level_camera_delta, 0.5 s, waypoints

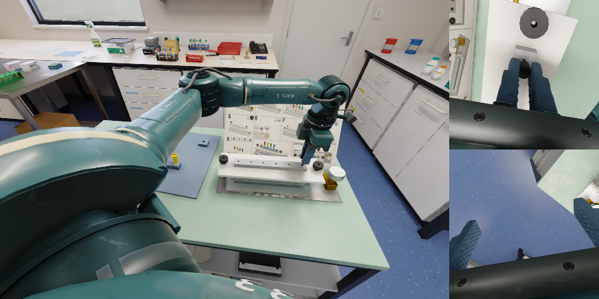R 356 71 71, 0 100 0, -68 0 74, 110. L 245 382 414, 0 100 0, -9 0 -100, 12. Base. Head 47 40. Camera 513, 0 64 77, 100 0 0

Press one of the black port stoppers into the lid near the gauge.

R500500500 L500505500500500500488 B500500500 E499500
